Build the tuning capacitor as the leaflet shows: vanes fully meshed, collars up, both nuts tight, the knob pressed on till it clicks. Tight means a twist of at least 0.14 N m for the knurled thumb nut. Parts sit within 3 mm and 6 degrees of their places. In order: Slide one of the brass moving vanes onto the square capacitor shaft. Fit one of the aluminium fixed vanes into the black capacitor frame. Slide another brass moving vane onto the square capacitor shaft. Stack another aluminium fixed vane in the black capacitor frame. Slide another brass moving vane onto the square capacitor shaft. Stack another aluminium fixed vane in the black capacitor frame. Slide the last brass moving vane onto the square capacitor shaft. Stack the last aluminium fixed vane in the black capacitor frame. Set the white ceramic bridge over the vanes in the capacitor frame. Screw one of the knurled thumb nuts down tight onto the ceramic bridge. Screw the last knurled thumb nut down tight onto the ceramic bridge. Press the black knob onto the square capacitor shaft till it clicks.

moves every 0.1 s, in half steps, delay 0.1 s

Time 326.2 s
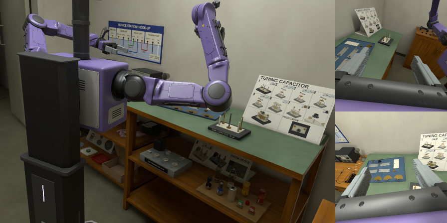C519 R549506555533539586593504463094e545550456 L436540622589519459458500409094e335514581

hold
R500494500 L500494500
R500480500e500480500 L500480500e500482500
R500462500e500462500 L500462500e500464500
R500448498e500448500 L500448500e500450500
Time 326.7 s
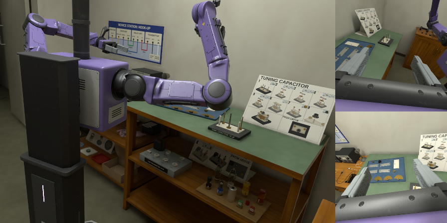C519 R549504555533539586593504463094e545548456 L437538622589519459458500409094e335513581

R498442498e500444500 L498444498e500448498
R500444500e500446502 L498444500e500450498
R500454500e500454500 L500454500e500454500
R500474500e500470498 L500472500e500462502
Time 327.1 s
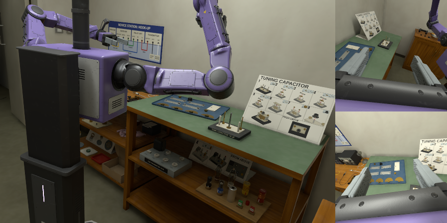C519 R549494555533539586593504463094e545538456 L436527622589519459458500409094e335504580

R500488500
hold
hold
hold
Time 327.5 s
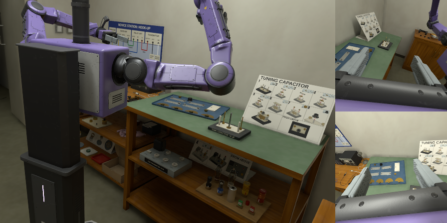C519 R549491555533539586593504463094e545535456 L436525622589519459458500409094e335499581

hold
hold
B505500503
B516500511
B532501522
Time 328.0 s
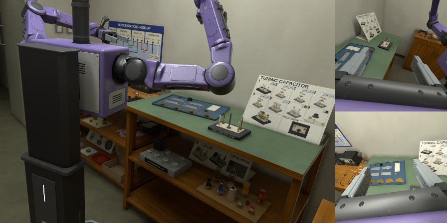C519 R549491556532538587593504463094e545535457 L436525622590519460459501409094e335499581

R503504516 B545501532
R501506522 L501508518 B554502537
B557502538
B554502537
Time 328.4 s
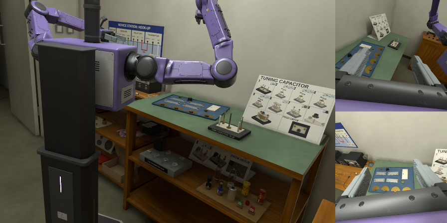C519 R549492589524539589596504473094e553534484 L430525644593519468468500405094e334499590

B546501531
B534501523
R499496488 B519500513
R501496488 L502496492
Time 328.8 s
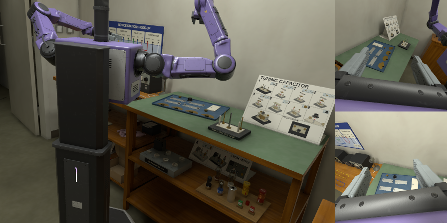C519 R546492618516539591598504481094e560534517 L423526662595519476476500403094e331499601

hold
hold
hold
hold
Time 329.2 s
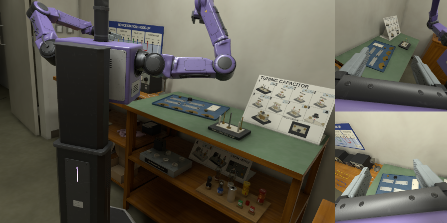C519 R546491616516538591598504481094e560534519 L423525661595519477476501403094e331499602

hold
hold
hold
R504520498496504502500
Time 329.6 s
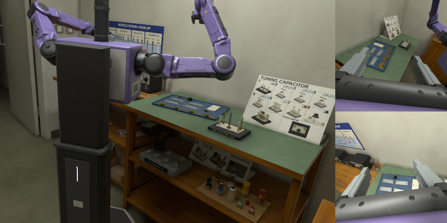C519 R546491617516539591598504481094e560534519 L423525662595519476476500403094e331499602

R510546504492510502500
R516582509486518505500
R518604509482524507500
R520622507478526509500
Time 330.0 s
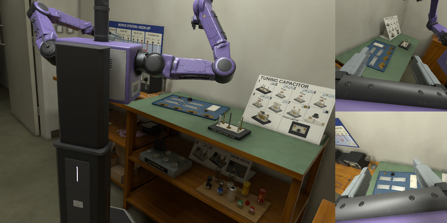C519 R548501618522544587596505473094e560537518 L423525662595519477476500403094e331499602

R518626505477528511500
R516630507477528511500
R514632507477530511500
R510632506477530511500
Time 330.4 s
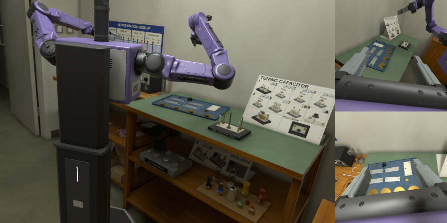C519 R551525619533558575590506456094e560543517 L423525662595519477476500403094e331499602

R508630504477530513500
R504630504479528513500
R500630504479528513460
R496630504479528515460
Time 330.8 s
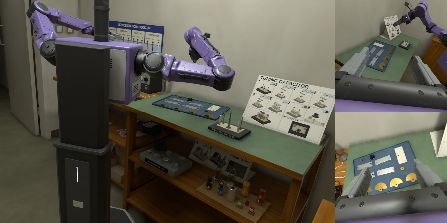C519 R553550620540570559579506439089e560545517 L423525662595519477476500403094e331499602

R494628504479528515464
R490628502481528515500
R486628503481530517500
R482628501481530517500e505464554
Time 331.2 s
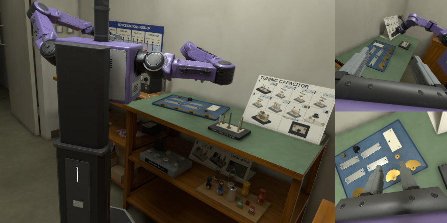C519 R552574621542581541566504425037e561540521 L423525662595519477476500403094e331499602

R478626501483528517500
R476620501485524517500
R480610503489520515500
R488586501492512508500
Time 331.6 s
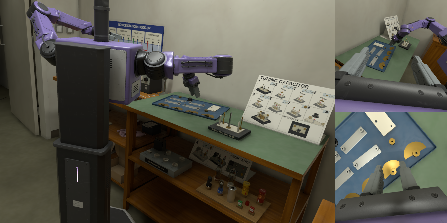C519 R548597622539589524551501414037e561534532 L423525662595519477476500403094e331499602

R494560498496506504500
R498530498
R498512498
hold
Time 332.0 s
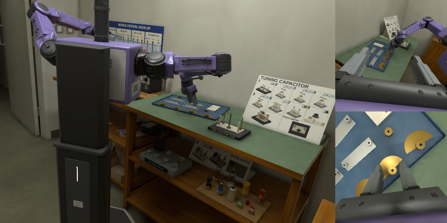C519 R547608622538591520547500412037e561533538 L423525662595519477476500403094e331499602

hold
hold
R500518502
R502536502
R502552502
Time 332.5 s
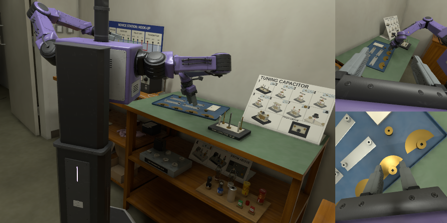C519 R547610622537591520547500412037e561534538 L423525662595519477476500403094e331499602

R500554504500498500500e497500522
R500542502
R500526500
R500510500
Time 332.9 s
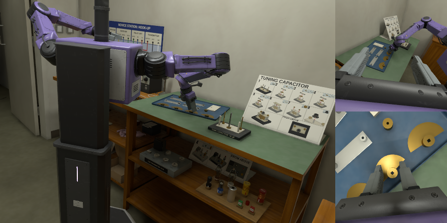C519 R547619622537591520548500412037e560534542 L423525662595519477476500403094e331499602

hold
hold
R500500500500500500463
hold
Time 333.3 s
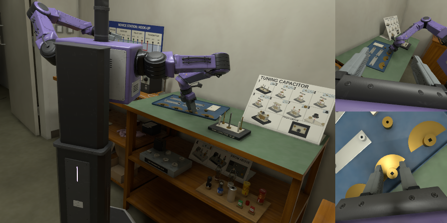C519 R547620622537591520548500412036e560534543 L423525662595519477476500403094e331499602

hold
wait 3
R502478496
R506452492
R519426473500504500500
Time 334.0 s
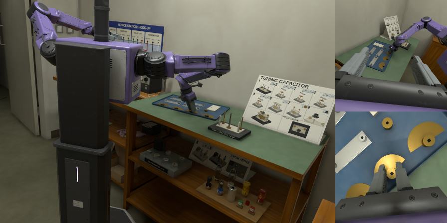C519 R547618622537591520548500412023e560534542 L423525662595519476476500403094e331499602

R533414448500506500500
R548418426500510500500
R558430411500510500500
R563442405500512500500
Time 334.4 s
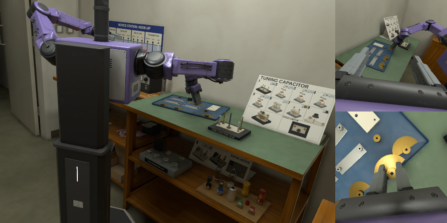C519 R554603612538591519545501411023e561539526 L423525662595519476476500403094e331499602

R567448403498512500500
R569454398498514498500
R571458396498514498500
R573466392498514498500e444560419
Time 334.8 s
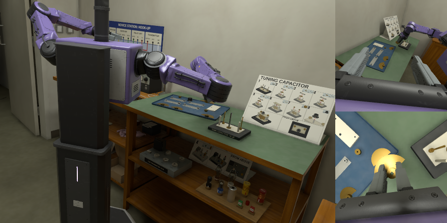C519 R566593594539591517538501408023e555555505 L423525662595519476476500403094e331499602

R573472392498514500500e440558429
R573482390498514500500e439554441
R573488392498514498500e439546447
R571498394498514498500
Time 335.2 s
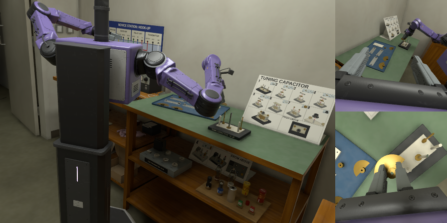C519 R579588574540591514530501405023e544566491 L423525662595519476476500403094e331499602

R565506405498512498500
R550518427498508500500
R532526454500506500500
R515520479
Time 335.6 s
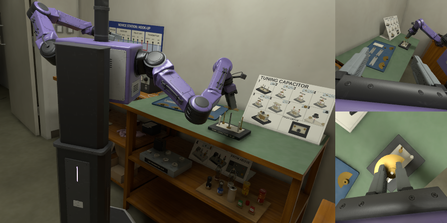C519 R590590558540591510524500403023e534572483 L423525661595519476476500403094e331499602

hold
hold
hold
R500500500
hold
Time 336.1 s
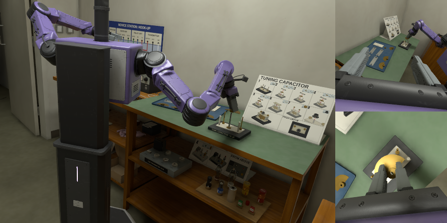C519 R591592557541591510523501403023e532574482 L423525662595519477476500403094e331499602

R498502500498500498500
R496504498e498506502
R496506498498498498500e496510504
R498510498e494512506
R500512500e494512504
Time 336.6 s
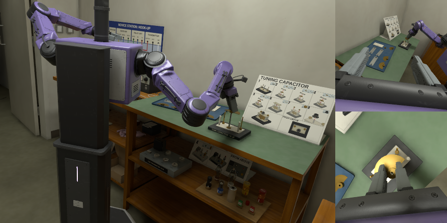C519 R590593556541591509523499403023e532575482 L423525662595519477476500403094e331499602

R500514500e494512504
R500512500e494510504
Re496506502
R500502500
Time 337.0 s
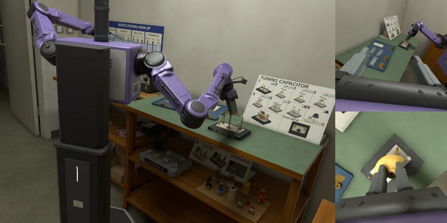C519 R590595556541591509524499403023e531577483 L423525662595519476476500403094e331499602

hold
hold
R500516500498502502500
R500534500
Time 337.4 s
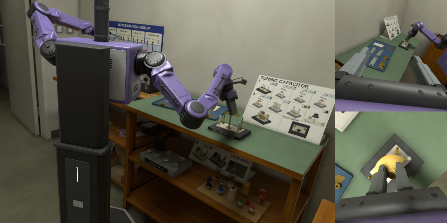C519 R590596556541591509524499403023e530577483 L423525662595519476476500403094e331499602

R500554500
R500562500500500502500
R500564500
R500558500
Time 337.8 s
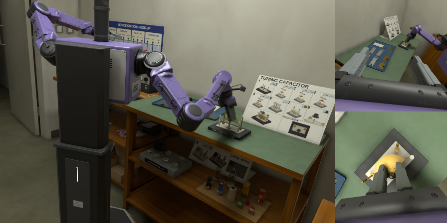C519 R590606556540591508523499403023e528580483 L423525662595519477476500403094e331499602

R500542500
R500526500500500500510
R500512500500500500508
hold
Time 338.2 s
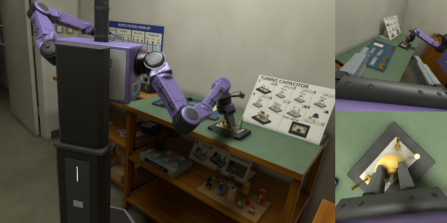C519 R590613557540591508523499403033e524584484 L423525662595519477476500403094e331499602

hold
hold
hold
R500476500
R500450500
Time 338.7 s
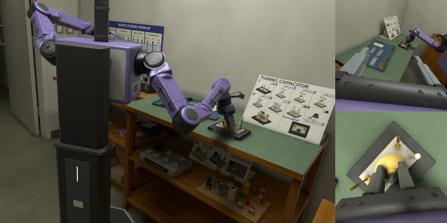C519 R590613557540591508523499403031e524584484 L423525662595519477476500403094e331499602

R500416500
R496398504
R483398529500492498500
R467418560500486498500e557454517
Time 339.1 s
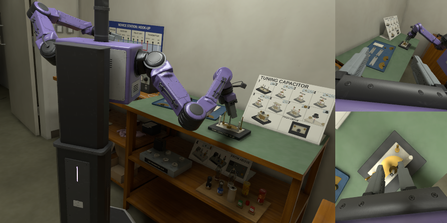C519 R590598557540591508523499403031e529579484 L423525662595519476476500403094e331499602

R452452588502480498500
R443482605502478498500
R441500613502474498500
R442506615502474498500
